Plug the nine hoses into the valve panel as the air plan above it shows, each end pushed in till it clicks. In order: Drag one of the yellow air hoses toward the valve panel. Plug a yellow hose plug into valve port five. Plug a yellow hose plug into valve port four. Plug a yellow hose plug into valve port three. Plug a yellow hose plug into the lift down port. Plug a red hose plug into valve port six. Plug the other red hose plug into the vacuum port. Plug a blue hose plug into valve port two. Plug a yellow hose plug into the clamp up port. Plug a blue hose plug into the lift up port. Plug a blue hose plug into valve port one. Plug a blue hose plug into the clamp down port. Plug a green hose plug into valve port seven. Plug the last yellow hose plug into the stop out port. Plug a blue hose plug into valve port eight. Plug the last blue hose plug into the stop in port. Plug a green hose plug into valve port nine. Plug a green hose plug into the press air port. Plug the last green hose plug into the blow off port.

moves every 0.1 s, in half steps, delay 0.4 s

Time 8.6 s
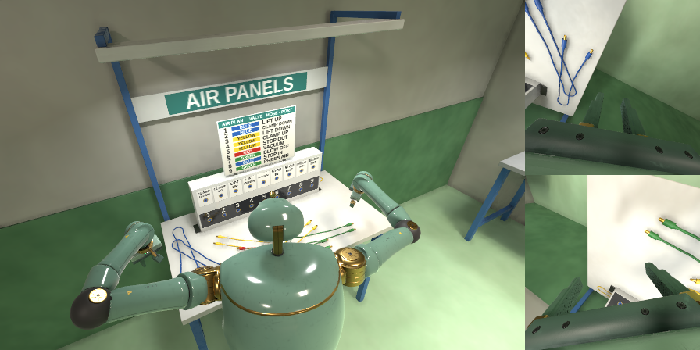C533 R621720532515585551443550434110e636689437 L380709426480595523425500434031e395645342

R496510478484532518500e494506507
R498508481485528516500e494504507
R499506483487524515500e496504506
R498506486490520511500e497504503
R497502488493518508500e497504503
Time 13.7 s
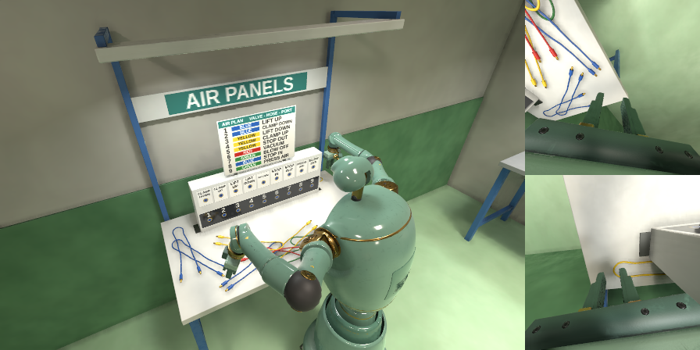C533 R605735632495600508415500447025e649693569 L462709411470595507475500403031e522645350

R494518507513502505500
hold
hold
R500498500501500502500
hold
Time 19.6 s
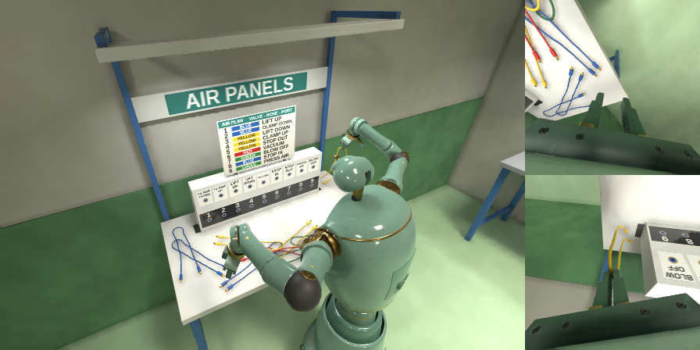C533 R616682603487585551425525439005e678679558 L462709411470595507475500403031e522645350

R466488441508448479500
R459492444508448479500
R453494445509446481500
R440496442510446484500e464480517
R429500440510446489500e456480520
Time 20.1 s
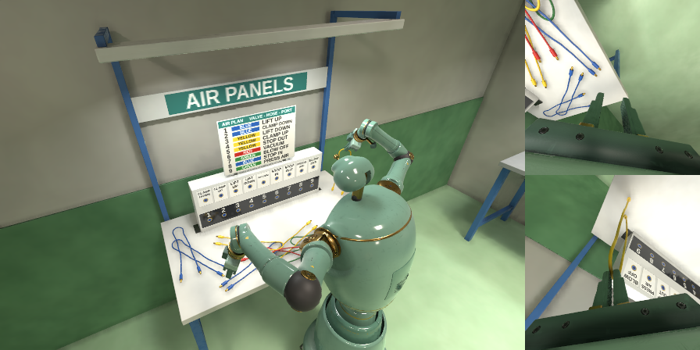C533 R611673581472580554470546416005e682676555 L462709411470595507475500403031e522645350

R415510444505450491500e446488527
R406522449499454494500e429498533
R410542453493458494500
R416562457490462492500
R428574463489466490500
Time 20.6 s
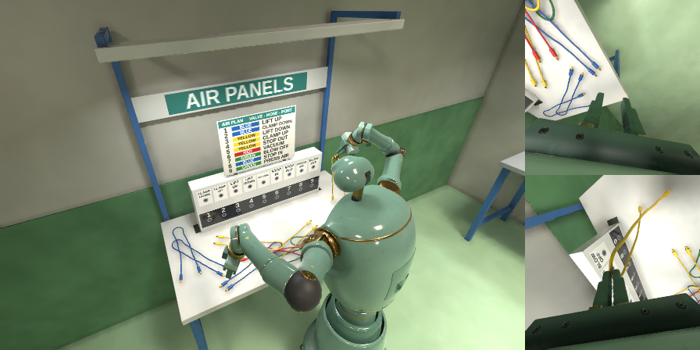C533 R595672565460580544521555419005e672672561 L462709411470595507475500403031e522645350

R436584466487470486500
R442588470488472484500e436556514
R445590470488472484500e434562509
R445590470490474483500e434562504
R445590472492476484500
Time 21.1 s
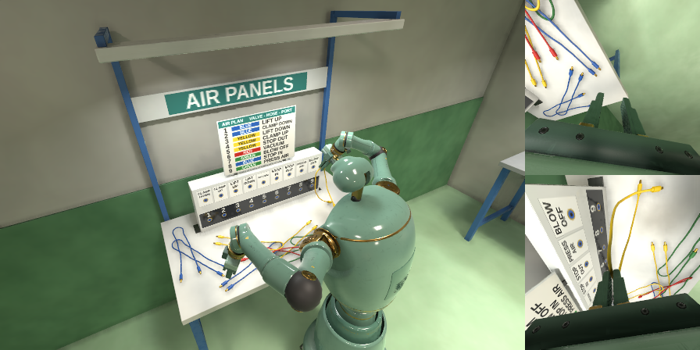C533 R571687554456587523554546430005e653676569 L462709411470595507475500403031e522646350

R448584473493480485500
R453576473493482485500
R456570476494484487500
R458566480494488492500
R460564481494490492500e455552479
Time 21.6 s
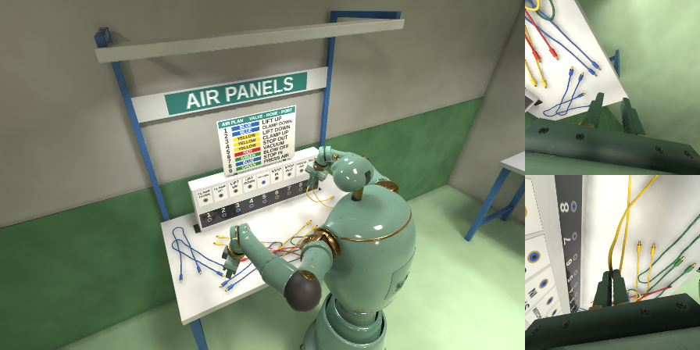C533 R556713546468595504577528443005e634692571 L462709411470595507475500403031e522645350

R462562480496490491500
R460562479496490491500
R458560480497490493500
R460562479497490493500
R460560479497492493500
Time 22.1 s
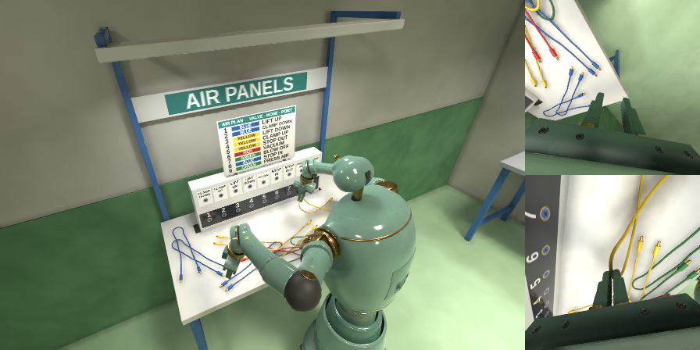C533 R544732540480598495587515453005e619704567 L462709411470595507475500403031e522645350

R460560479496492491500e456540461
R460560481496490491500
R466554483499492494500
R474542486500496496526
R486522493499498498500
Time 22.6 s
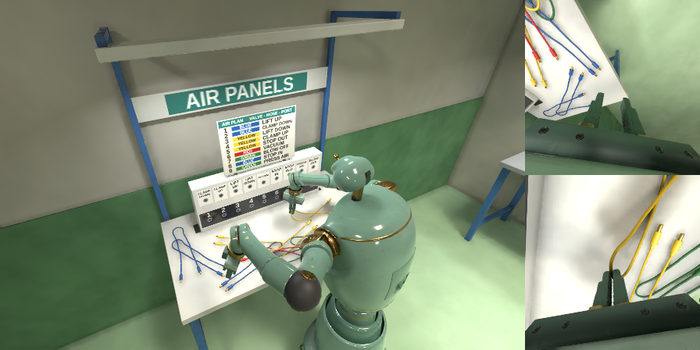C533 R533747535488599490592507460005e606714559 L462709411470595507475500403031e522645350

R497506499
hold
R502496499
R500480500
R500458500
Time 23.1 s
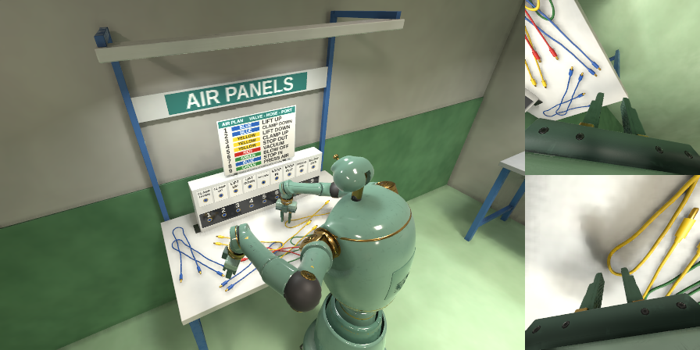C533 R525759531496599487594499467031e597721550 L462709411470595507475500403031e522645350

R501438502
R501424502
R502424499
R502432499e490450511
R500444500e490462507
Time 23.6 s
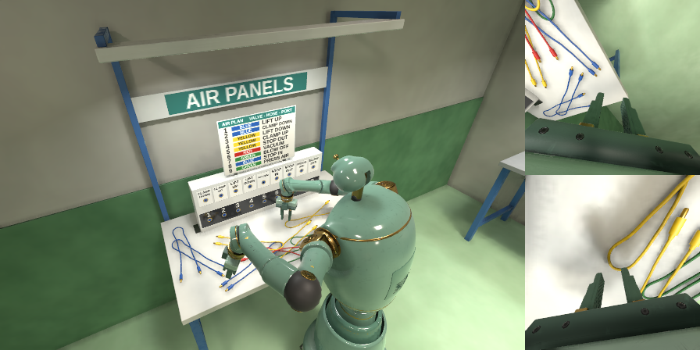C533 R525753531495599487594500467031e596718552 L462709411470595507475500403031e522645350

R500460500
R500480500
hold
R502498499
hold
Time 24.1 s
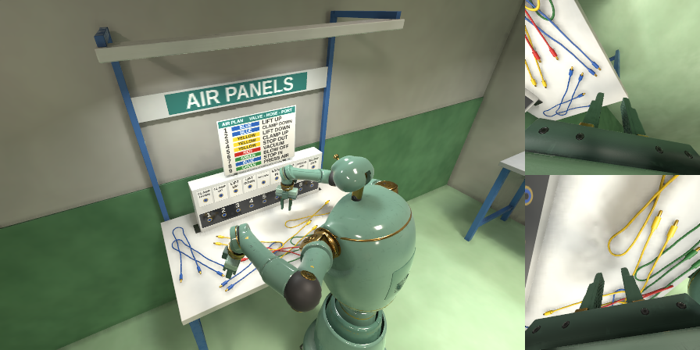C533 R525735531495599487594500466031e594704556 L462709411470595508475500403031e522645350

L502498499
R502490499e503470503 L502490499e509466511
R501472497502500499500e509436505 L501474497e516430521
R504456498e511420499 L503458497501500502500e519416522
R504450498e511420495 L504450498e517418518
R502448499e510426493 L502448499e511426515
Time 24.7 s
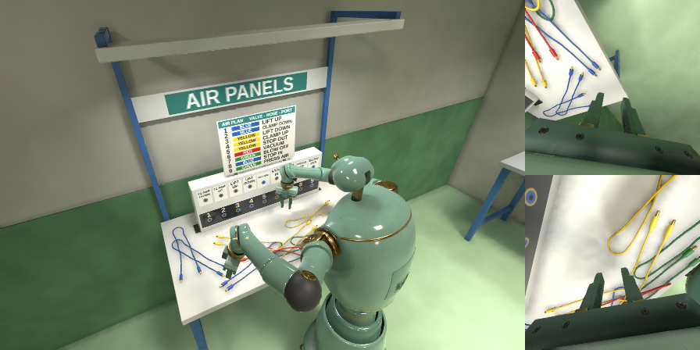C533 R525733531495599486594500466031e594702557 L462709411470595508475500403031e522645350

R500456500e507440490 L500456500e504438509
R500462500e506448489 L500460500e502444508
R499462498e506450489 L500462500e501446506
R500462500e506450489 L500462500e499446507
R500464500e506452489 L500462500e497446508
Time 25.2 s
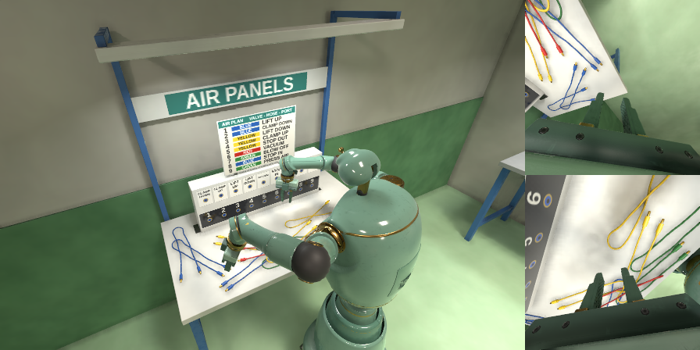C533 R525720531495599488594500466031e596682556 L463696411470595508475500403031e527625355

R501472502e506458489 L500470500e493448508
R500484500e503474492 L501482502500500500500e493462510
R500498500e501492497 L501496502e497484508
R500502500497500499500
hold
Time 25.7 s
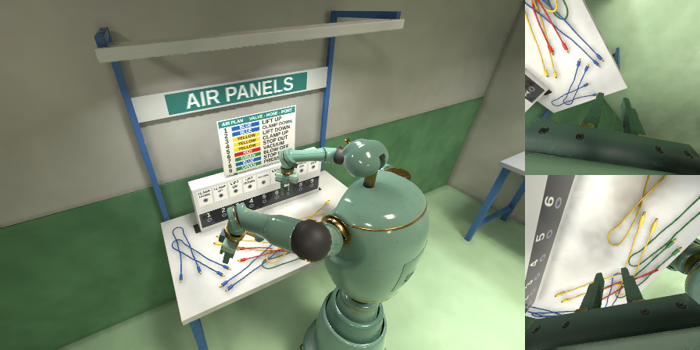C533 R525710531495599488594500466031e597667553 L462686411470595508475500403031e526609357

hold
R504496500
R518498505500506500500
R535500515498516501500 L500498500
R557502524496526502500
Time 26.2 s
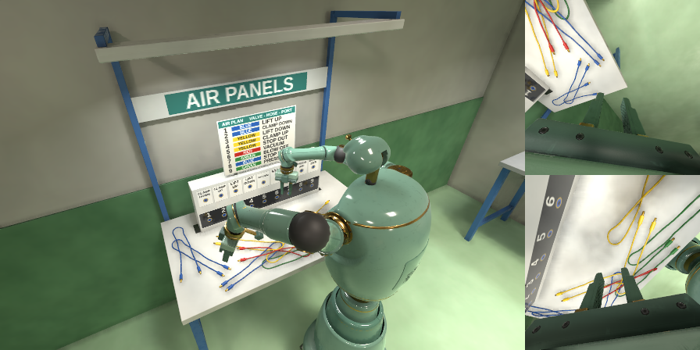C533 R525710531496599486594499466031e598664552 L462685412470595508475500403031e525604359

R576504531495532503500
R588504534495536503500
R595502538495540503500
R595504540495542503500
R598504541495542503500
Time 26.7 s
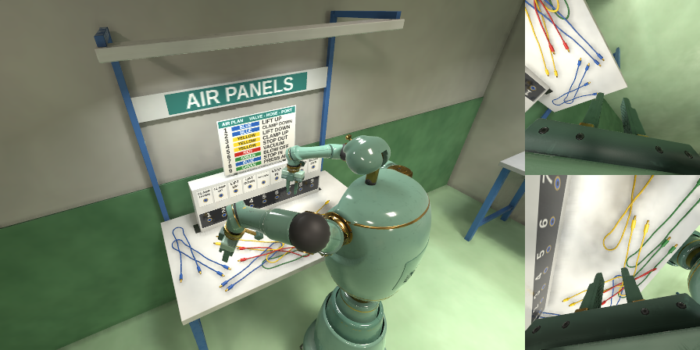C533 R532710534493599486590500456031e606664557 L462685411470595508475500403031e525604359

R598504541495542504500
R597504539495542504500
R597504539495542504500
R597504539495542504500
R597504539496542506500
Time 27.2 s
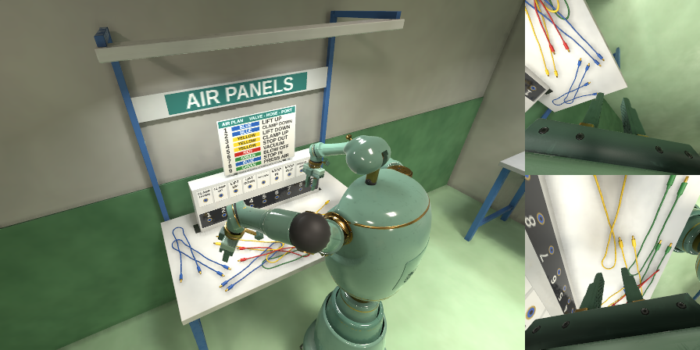C533 R560711546482597486564501423031e638665565 L462685411470595508475500403031e525604359

R598504541496542506500
R595504540498542505500
R595506540498542505500
R597504539498542505500
R597504539501542506500
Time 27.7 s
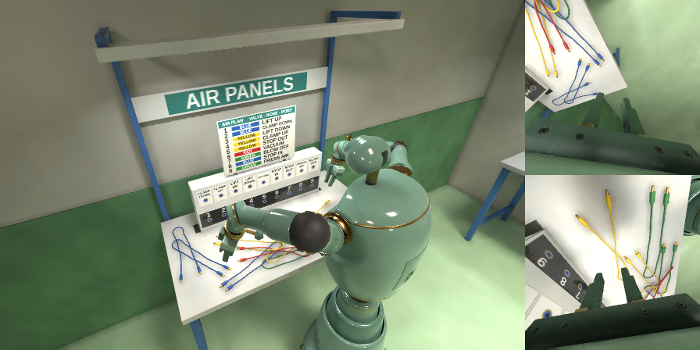C533 R588713556471595492528501404031e673665558 L462685411470595508475500403031e525604359

R596504542501544506500
R596504542501544506500
R596504542503542505500e549482425
R593504539503540505500e539492431
R579504532503534505500
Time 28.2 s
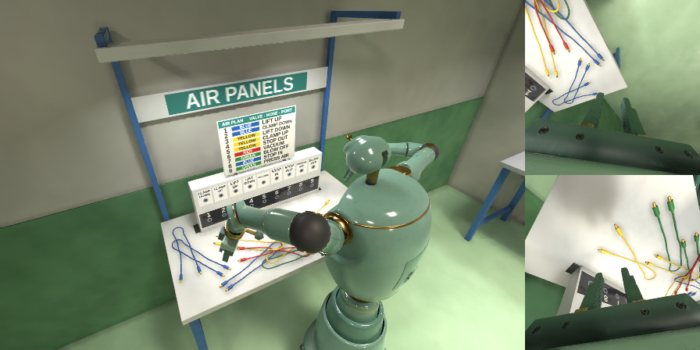C533 R615714567464593505487500401031e700659539 L462685411470595508475500403031e525604359

R560502525503526503500
R541502518503520501500
R531502514501514502500
R519500507500508500500
hold
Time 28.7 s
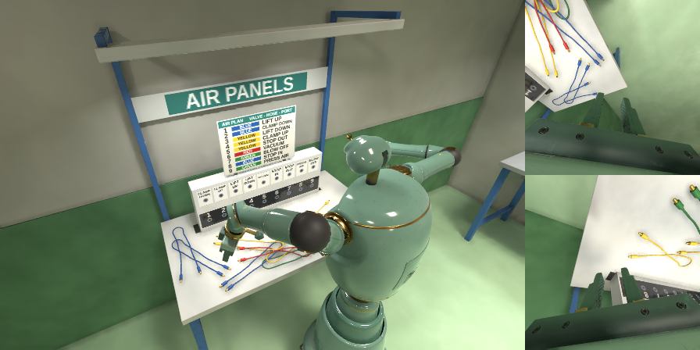C533 R638715577462591520454500411031e712655519 L462685411470595508475500403031e525604359

hold
hold
hold
R500500500
L500502500
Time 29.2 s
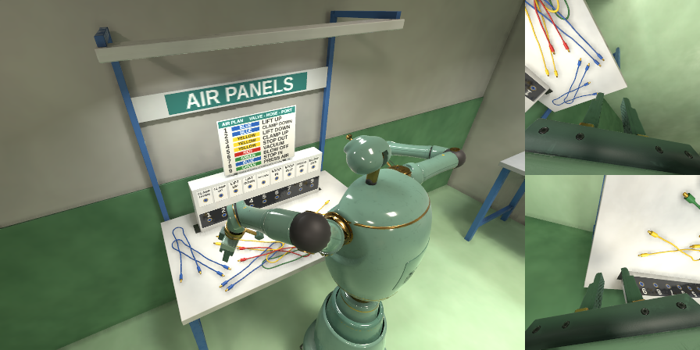C533 R646715580464590525444500417031e714653514 L462685411470595508475500403031e525604359

L498506501501500497500
L500510504505502496500e488518488
L499516507506506495500e484528479
L498524510508508494500e477534478
L499532516512508492500e469542477
L500538524514510491500e464552475
L501542530514514491500e458562475
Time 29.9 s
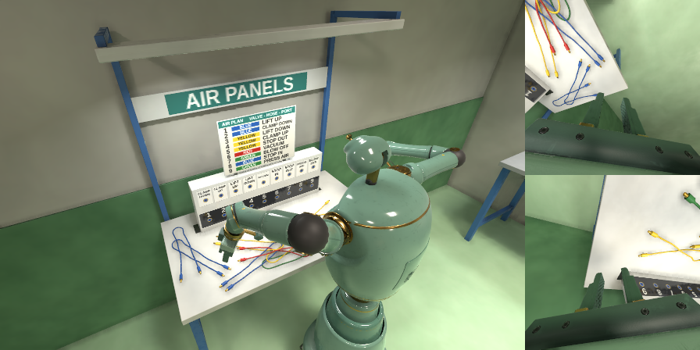C533 R646716580464590525444500417031e714653515 L462686412472595509475502403031e524606358

L502546539515516489500e451570481
L507550548516518488500e449576484
L510554559516522488500e442584494
L516556572517526490500e439592502
L523556584517528490500e438596513
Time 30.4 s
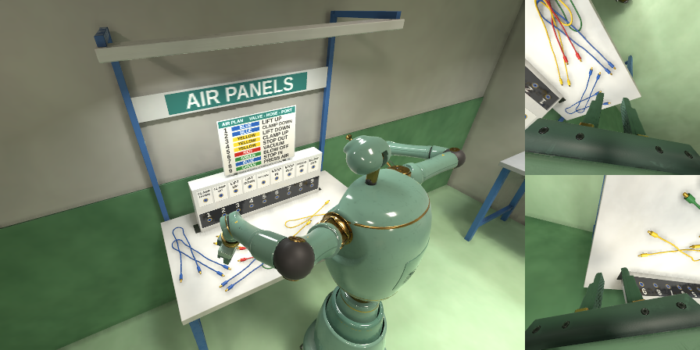C533 R646716580464590525444500417031e714654514 L462695416479596521467513407031e515619351

L530552594517532490500e437596527
L541548602516536492500e438592542
L550542613517538494500e437590560
L560536620517542494500e439590574
L569528622517546499500e446582589
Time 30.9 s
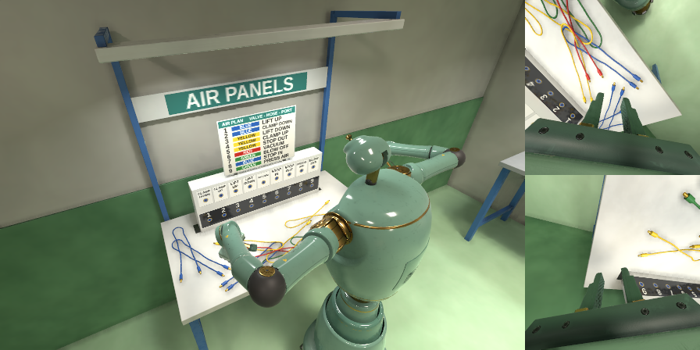C533 R646716580464590525444501417031e714654514 L465710433497593538451531419031e498643351

L580518626517548503500e451568604
L590512624513548505500e458558614
L596504617512550508500e468546621
L601498610514550511500e477534623
L608494600515550513500e487522625
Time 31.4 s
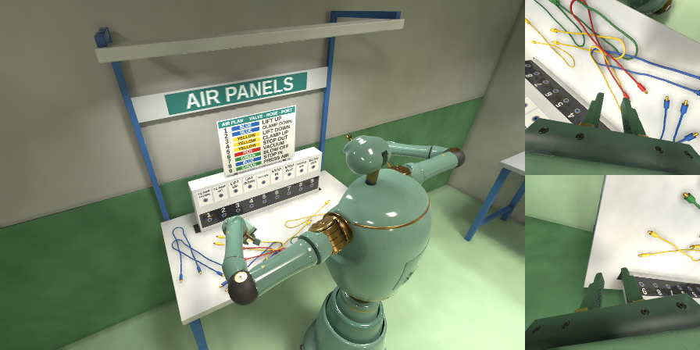C533 R646716580464590525444501417031e714654514 L479722464520585548428546448031e482668369

L609492588514548516500e498512624
L607488579513548518500e506500623
L606486568511546519500e513490619
L601488557510544522500e520484610
L593490545510540522500e525482598
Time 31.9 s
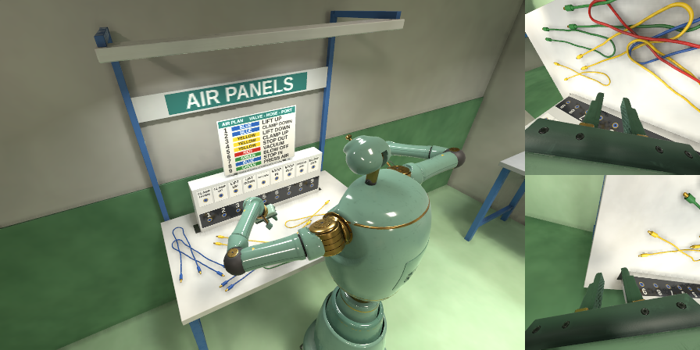C533 R645716580465590525444501417031e714654514 L509724500538581544410543499031e474680404

L587490535509538520500e529480588
L579492528509534520500e531476576
L570494523508530518500e533476566
L560496516508526516500e530478555
L549498511507522515500e528482547
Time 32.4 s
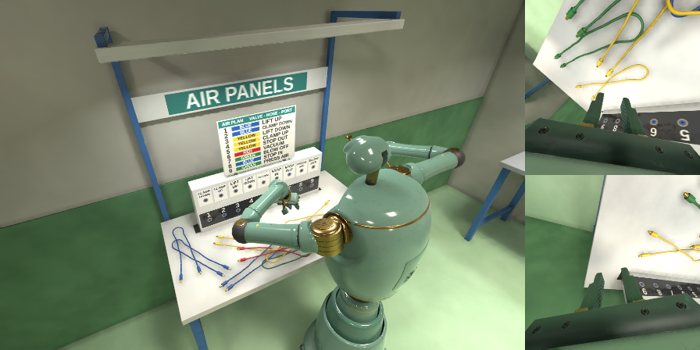C533 R646716580465590525444501417031e714654514 L538721517539585535412523542031e479677436

L539498508506518513500e523486536
L531498505504514509500e519488527
L521498502503508505500
L509498500502504504500
hold
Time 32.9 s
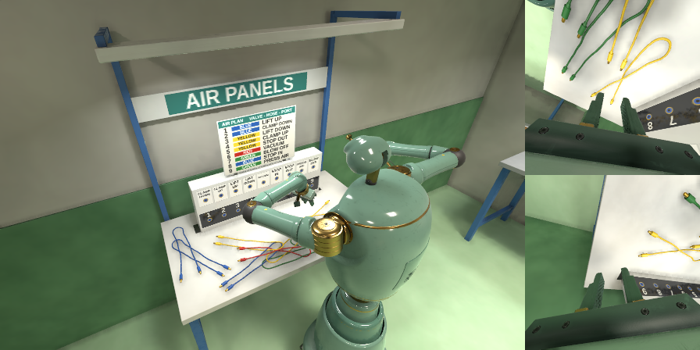C533 R646716580464590525444501417031e714654514 L557720523534589531425505566031e487671454

hold
L493528514
L487556528
L485576529
L487588524
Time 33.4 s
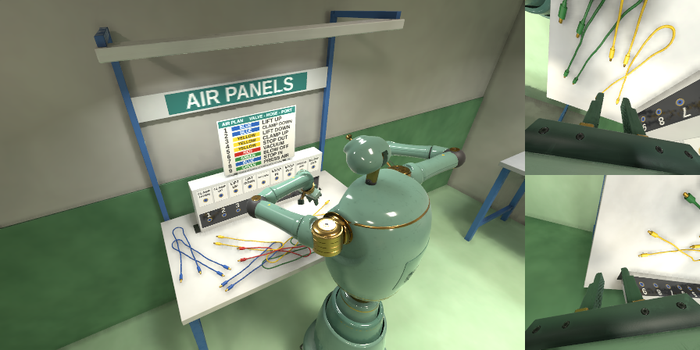C533 R646716580464590525444501417031e714654514 L562720524531590531430500572031e491669458

L493580514
L497560503
L499532498
hold
L500500500
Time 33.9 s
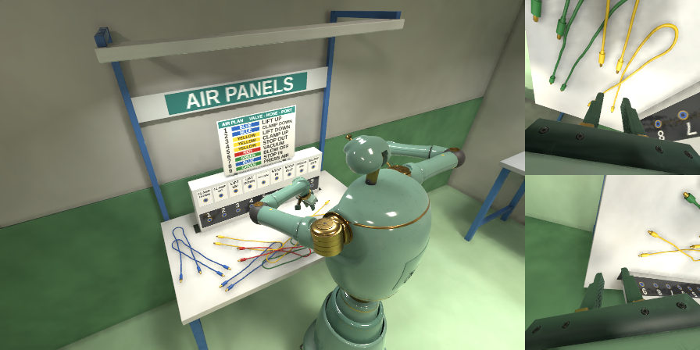C533 R646716580464590525444501417031e714654514 L559733530531590530430500572031e494680459

hold
L500504500499500498491
L500526500
L500548500
L503552501
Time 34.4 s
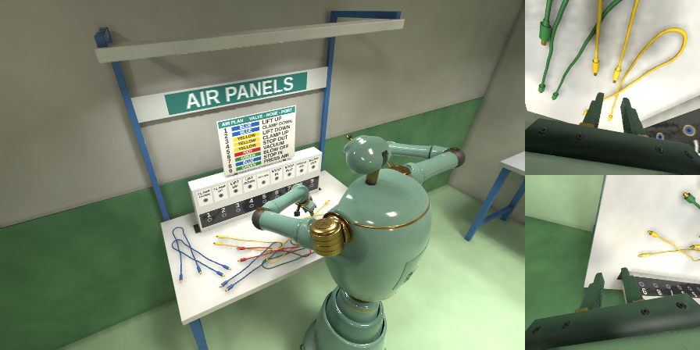C533 R646716580464590525444501417031e714654514 L558744531531590531430500572031e495685458

L501544502
L500534500
L499528498
L499526498
L502524499
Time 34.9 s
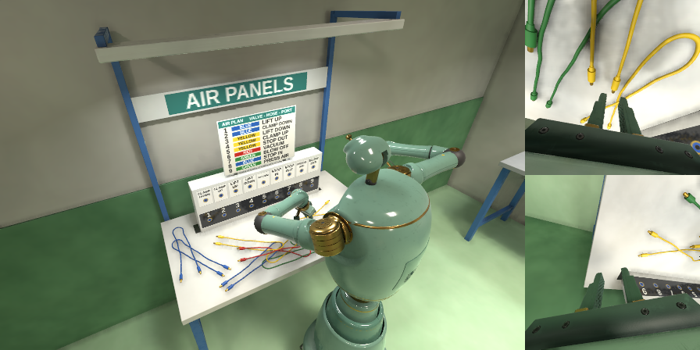C533 R646716580464590525444501417031e714654514 L559753531532590530430501572022e497691457

L500522500
L499522498
L501512497
L500504500
hold
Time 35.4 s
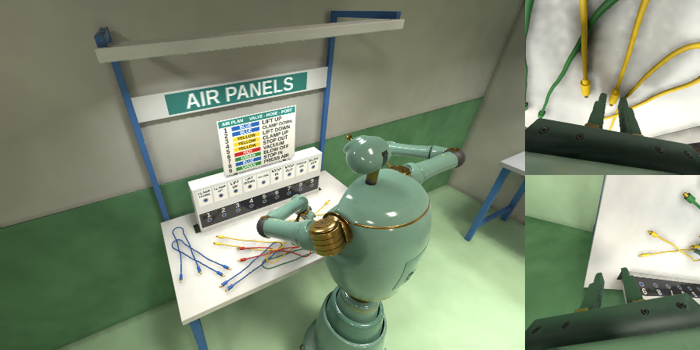C533 R646716580464590525444501417031e714654514 L559761531532590530430501572022e500696457

hold
L500504500500500500478
hold
hold
hold
L501488497
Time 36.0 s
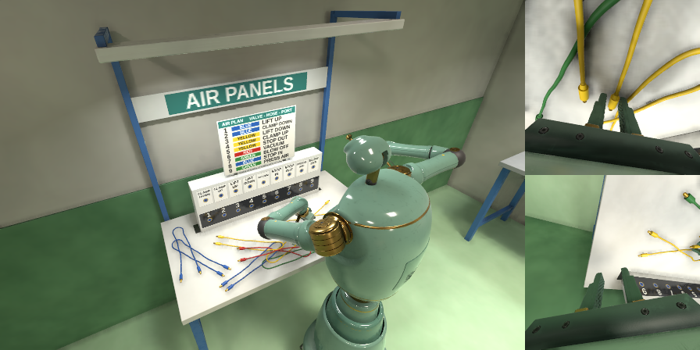C533 R646716580464590525444501417031e714653514 L559764531532590531430500572022e501697456

L501460497499498498500
L492434497500488500500
L482424489498476501500
L474428488498468501500
L467440491498466501500
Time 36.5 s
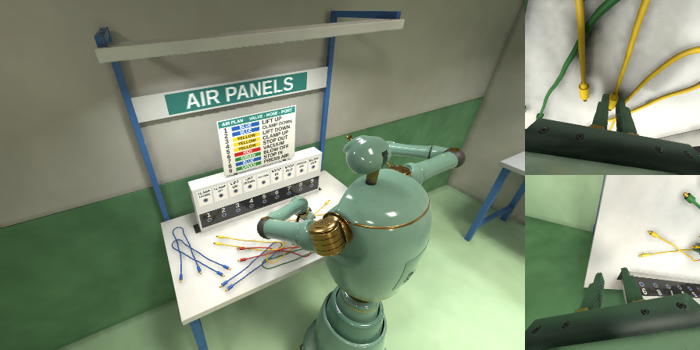C533 R646716580464590525444500417031e714654514 L558762531532590531430500571013e500697456

L462452498498466501500
L457464502500466500500
L451474507500466500500
L447482514498466501500
L442486518498464501500
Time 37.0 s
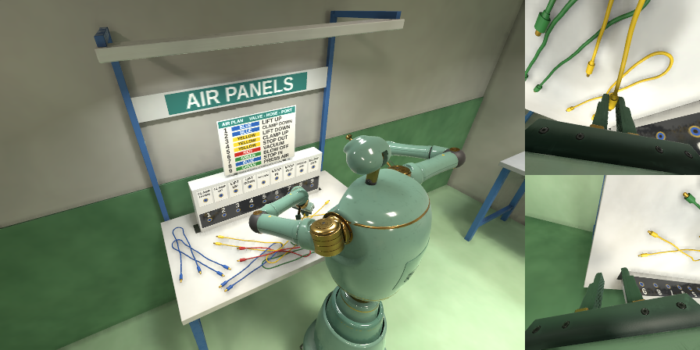C533 R646716580464590525444500417031e714654514 L552743529523590537414500551013e492686454

L439490520499466503500
L438494522499466503500
L438496522500466500500
L438496522500466500500
L437498525501464502500
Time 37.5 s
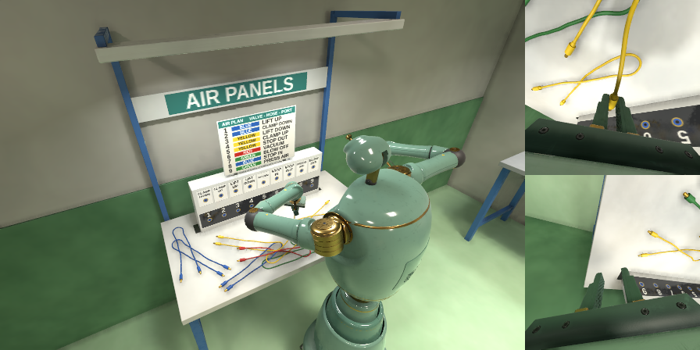C533 R646716580464590525444501417031e714654514 L539738532511590541403501523013e488681452

L438500524499464503500
L438502524498466501500
L439506526500466500500
L441512529500466500500
L450514534501474502500
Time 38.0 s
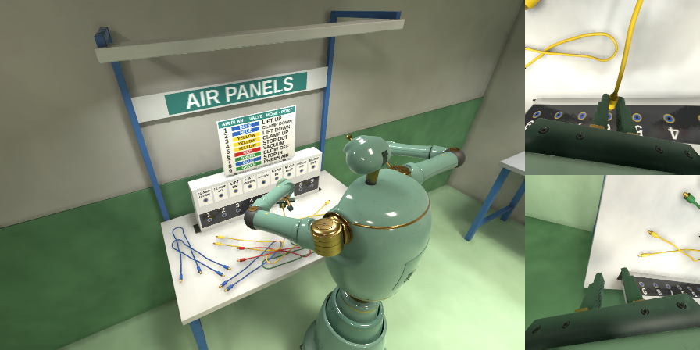C533 R646716580464590525444501417031e714654514 L521737539496591542401501489013e488679452

L463514539501486502500
L477510531
L491504515503498501500
L499498503
L502498499500500500500
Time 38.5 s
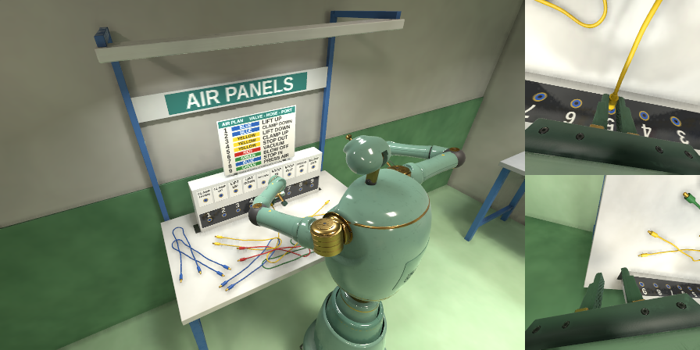C533 R646716580464590525444501417031e714654514 L504740548483591537409500458013e492679457

hold
hold
hold
L499498498
hold
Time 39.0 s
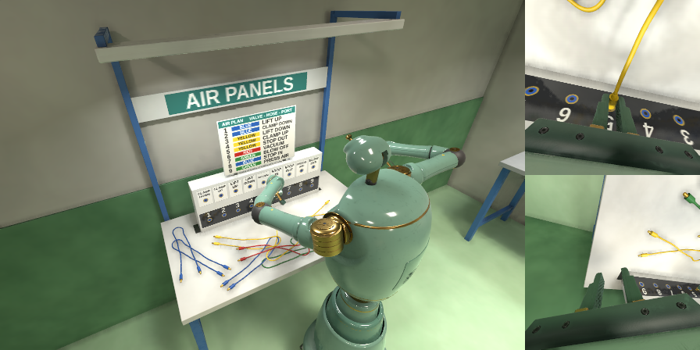C533 R646716580464590525444501417031e714654514 L502741551482591538410500457013e495680460

L498504501
L494514507503500501500
L492522510
L490522511503500501500
L492518510503500501500
L493510510
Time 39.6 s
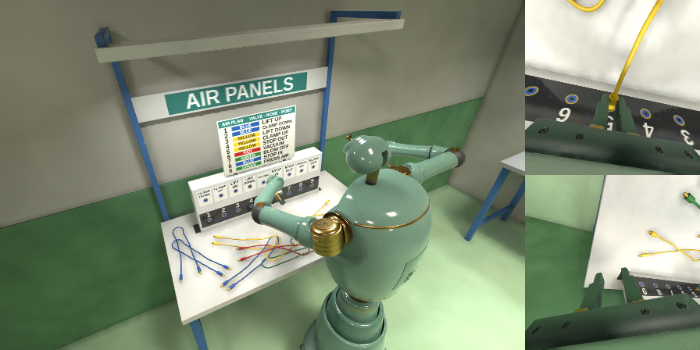C533 R646716580464590525444501417031e714654514 L502742551482591537410500457013e495680460

L493502510
L496498511
L496498511
L494498511
L493498514
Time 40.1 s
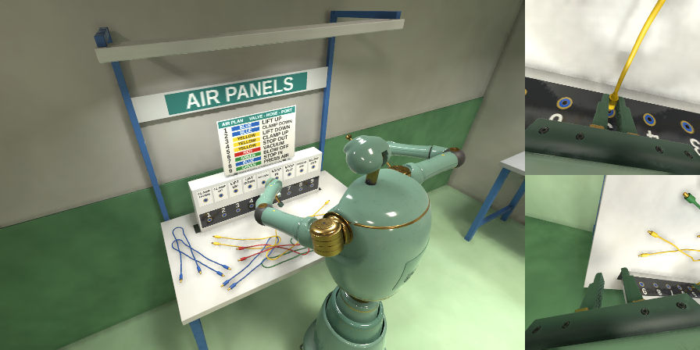C533 R646716580464590525444501417031e714654514 L500747554482590539410500457013e498683462

L491498515503498501500
L492498517
L490498518503500501500
L490498518
L492498512
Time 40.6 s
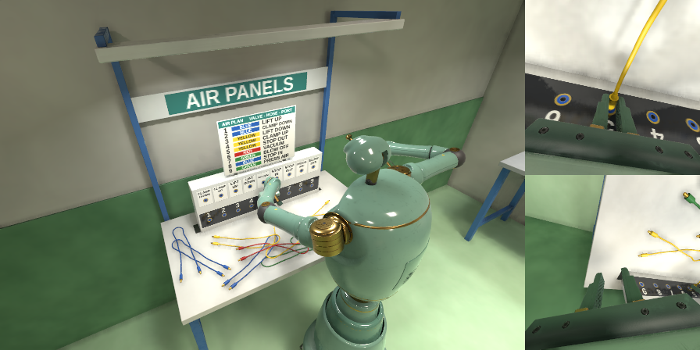C533 R646716580464590525444501417031e714654514 L498747557482590539410500457013e502683465

L492498512
hold
hold
L497498503
L501498497e484492490
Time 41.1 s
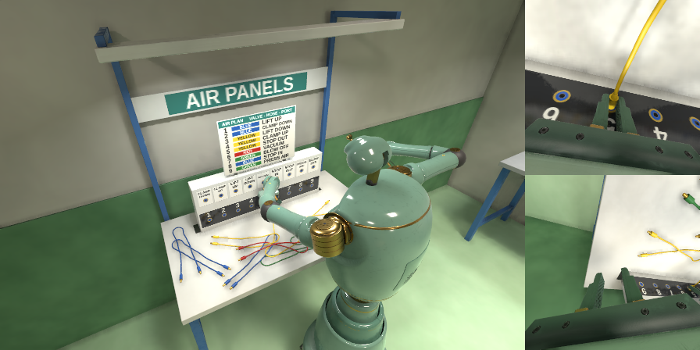C533 R646715579464590525444501417031e714654514 L497747559482591538410501457013e504683467

L502498495e487492495
Le495500498
hold
hold
L503496497500500500518
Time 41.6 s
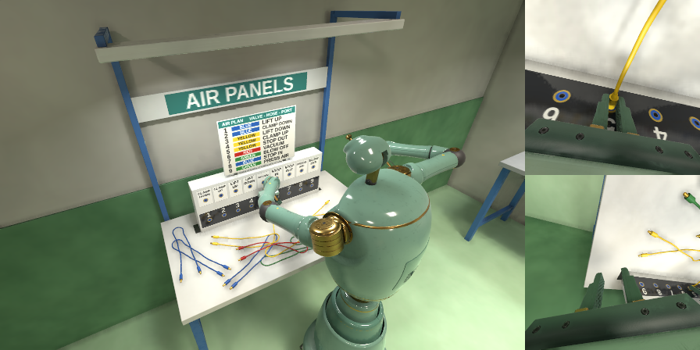C533 R645716580464590525444500417031e714653514 L497747559482590539410500457013e503682466

hold
L501498497
hold
L503486492
L508458479
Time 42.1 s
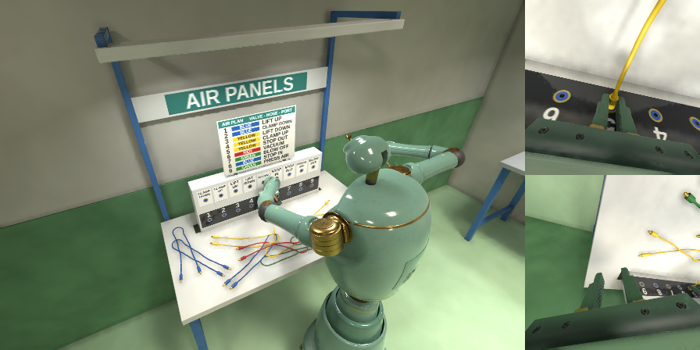C533 R645716580464590525444500417031e714654514 L497747559481590540410501457025e502682466

L506446455500492500500
L498454428498482501500
L482468414497474499500
L467480414499468498500
L449488422499464498500
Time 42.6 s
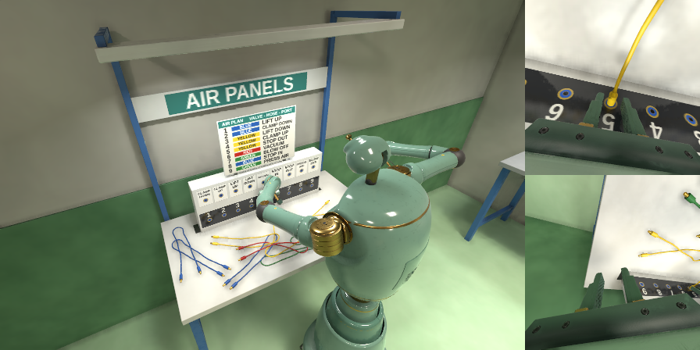C533 R646716580464590525444500417031e714654514 L498743557481590540410500457031e499680463

L432490434498464501500e468480455
L419490445498464501500
L410490453497464499500
L404492458497464499500
L403492461500464500500
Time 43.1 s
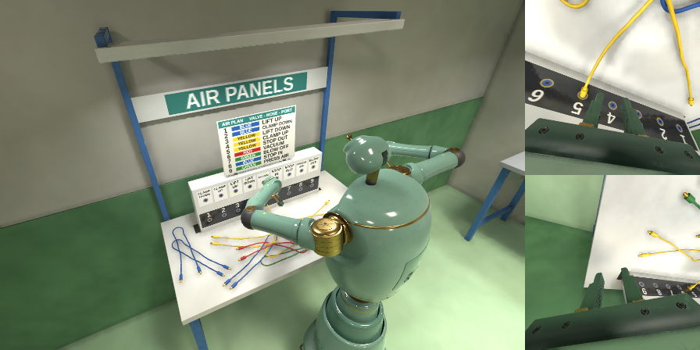C533 R646716580464590525444500417031e714654514 L493735538473590536421501438031e484675448

L406494459500464500500
L409502456500464500500
L417514454501466502500
L425528451499466503500
L440534455498470501500
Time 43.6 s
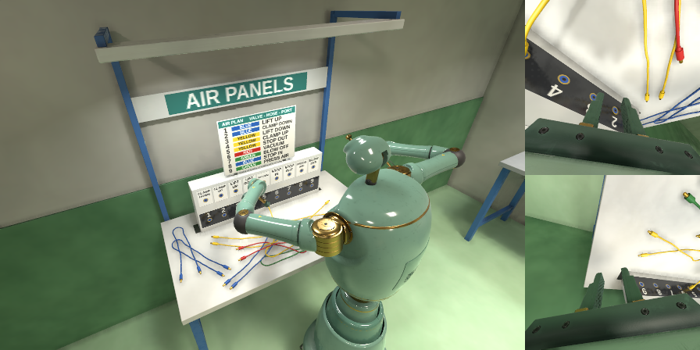C533 R646716580464590525444501417031e714654514 L469732524463590523447501415031e479672439

L456534463500476500500e498508492
L473522475501486502500
L490508487
L498500496500498500500
hold
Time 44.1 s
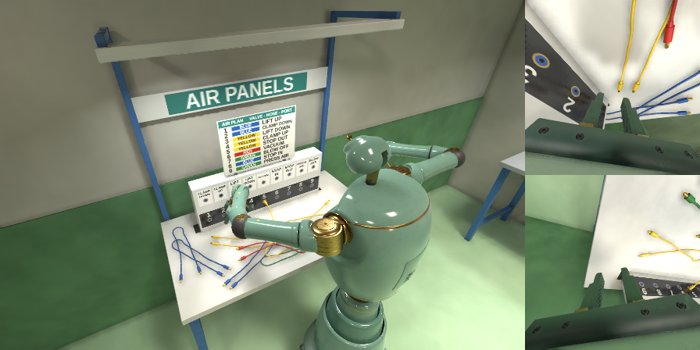C533 R646716580464590525444501417031e714654514 L444738511458590509480500402031e478674435

hold
L483522501
L469544503
L467552504
L471546504
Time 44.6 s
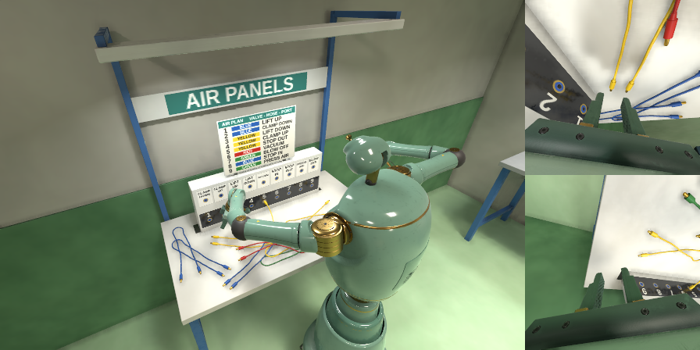C533 R646716580464590525444501417031e714654514 L440741508457590506487500401031e477675435

L478542504
L479540503
L479540503
L481542502
L482536504
